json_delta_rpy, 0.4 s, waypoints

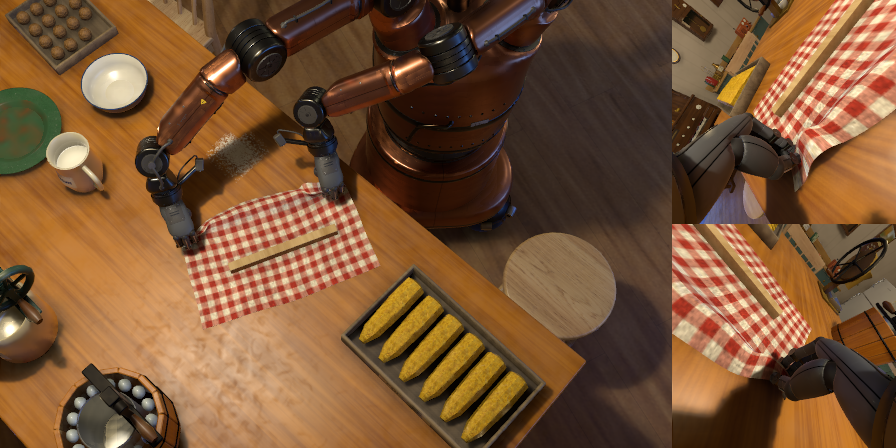R 472 -615 813, 1 1 -100, 95 31 2, 0, tips 15 37 102, 19 49 106, 3 47 104, -11 42 102. L 378 -313 814, 2 0 -100, -95 -31 -2, 0, tips 15 -30 104, 19 -42 106, 4 -43 105, -11 -39 103. Camera 1134 -296 2418, -39 0 -92, 3 100 -1

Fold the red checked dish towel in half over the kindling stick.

{"right": {"position": {"x": 12.4, "y": 3.6, "z": 33.2}, "rotation": {"roll": -1.7, "pitch": -2.5, "yaw": 0.0}, "thumb": {"thumb_x": -1.3, "thumb_y": 8.8, "thumb_z": -2.9}, "index": {"index_x": -1.5, "index_y": -12.2, "index_z": -3.9}, "middle": {"middle_x": 0.8, "middle_y": -4.2, "middle_z": -1.3}, "ring": {"ring_x": 0.0, "ring_y": -0.1, "ring_z": 0.0}}, "left": {"position": {"x": 12.7, "y": 4.4, "z": 34.7}, "rotation": {"roll": 0.4, "pitch": -2.2, "yaw": 0.0}, "thumb": {"thumb_x": -0.5, "thumb_y": -14.0, "thumb_z": -4.9}, "index": {"index_x": -3.0, "index_y": 14.0, "index_z": -6.0}, "middle": {"middle_x": -1.0, "middle_y": 5.0, "middle_z": -2.0}, "ring": {"ring_x": 0.1, "ring_y": 0.4, "ring_z": -0.1}}}
